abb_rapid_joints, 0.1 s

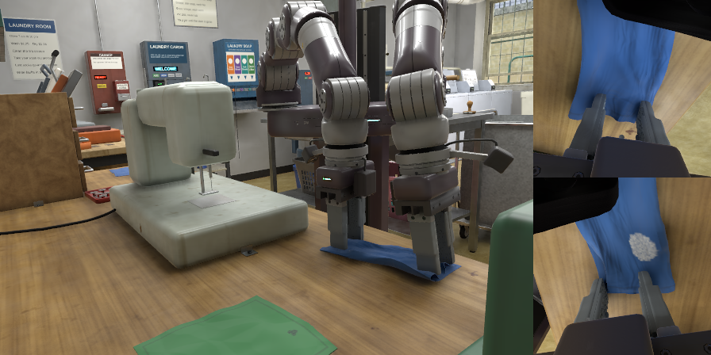R joints -25 65 13 52 1 50 -35, 549 37 794, 0 1 -100, 86 -51 -1, 36. L joints -6 69 8 51 -11 48 -108, 624 162 796, 9 13 -99, -86 52 -1, 36. Torso joints 675. Camera 1152 81 1029, -94 -28 -21, -27 96 -6
T_ROB_R: MoveAbsJ [-24.6,65.0,12.5,52.5,0.7,49.7,-35.0], vmax, fine, tool0;
T_ROB_R: g_MoveTo 35.9;
T_ROB_L: MoveAbsJ [-6.0,68.8,8.3,50.9,-11.1,48.1,-107.8], vmax, fine, tool0;
T_ROB_L: g_MoveTo 36.0;
Set_torso [675.0];

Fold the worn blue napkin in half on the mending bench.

T_ROB_R: MoveAbsJ [-24.4,63.0,12.6,53.8,0.8,50.7,-35.1], vmax, fine, tool0;
T_ROB_L: MoveAbsJ [-6.0,66.5,8.3,52.3,-10.9,49.1,-107.6], vmax, fine, tool0;
T_ROB_L: g_MoveTo 45.0;
